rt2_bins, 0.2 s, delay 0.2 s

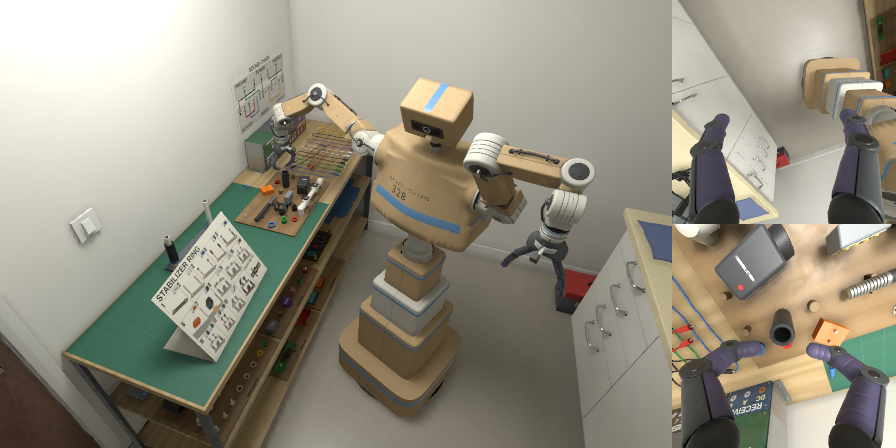R 71 -749 121, 0 0 -100, 100 -1 0, 47, tips 0 -32 130, 0 32 130. L 222 454 385, 0 0 -100, 0 -100 0, 126, tips 0 75 146, 0 -74 147. Base. Camera 1095 565 1164, -55 -52 -65, -69 72 1

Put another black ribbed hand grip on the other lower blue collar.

0 128 128 127 128 128 128 160 128 128 128 128 128 128 128 128 128 128 128 128 0 128 128 128 128 128 128 128 128 128
